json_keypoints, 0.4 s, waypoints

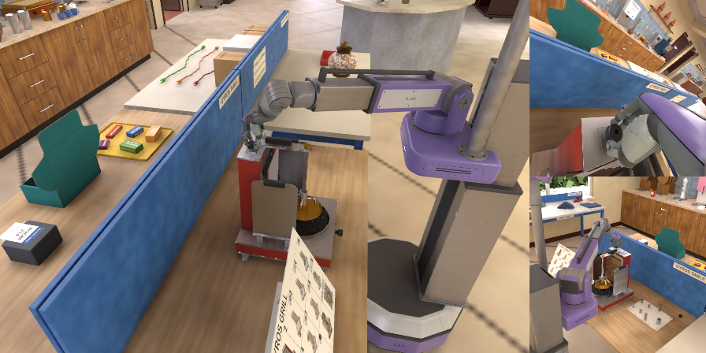R 660 326 418, 0 1 -100, 75 -67 0, 22, tips 14 29 122, 24 66 123, 6 65 123, -8 28 67, -16 30 59. Base. Camera 401 1303 1021, 18 -79 -59, -98 -21 -1
{"arm": {"points": [659.1, 325.6, 537.7, 643.9, 340.5, 417.7, 675.4, 312.3, 417.7], "thumb": [13.9, 28.7, 121.8], "index": [23.9, 66.4, 122.9], "middle": [5.5, 65.3, 122.9], "ring": [-7.8, 27.8, 67.3], "little": [-16.2, 29.9, 58.7]}, "base": [0.0, 0.0, 0.000]}

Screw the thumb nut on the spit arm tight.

{"arm": {"points": [660.4, 326.8, 538.5, 657.5, 339.5, 418.4, 663.8, 313.0, 418.5], "thumb": [17.6, 49.1, 114.7], "index": [22.2, 57.5, 120.9], "middle": [5.5, 54.6, 118.8], "ring": [-7.7, 27.9, 63.3], "little": [-16.6, 31.5, 56.7]}, "base": [0.1, 0.0, 0.000]}
